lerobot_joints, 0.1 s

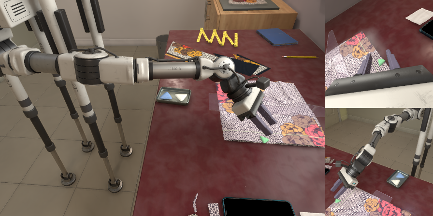R joints -76 93 -105 31 64 -50 -122, 294 870 69, 31 71 -64, 91 -40 0, 41. Torso joints 509. Camera 779 652 531, -74 -16 -65, -17 98 -5
{"j1.pos": -76.2, "j2.pos": 92.6, "j3.pos": -105.1, "j4.pos": 31.2, "j5.pos": 63.5, "j6.pos": -49.6, "j7.pos": -122.5, "grip.pos": 38, "t1.pos": 508.8}

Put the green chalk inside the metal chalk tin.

{"j1.pos": -76.3, "j2.pos": 92.6, "j3.pos": -105.0, "j4.pos": 30.8, "j5.pos": 63.7, "j6.pos": -49.5, "j7.pos": -122.8, "grip.pos": 33, "t1.pos": 508.8}
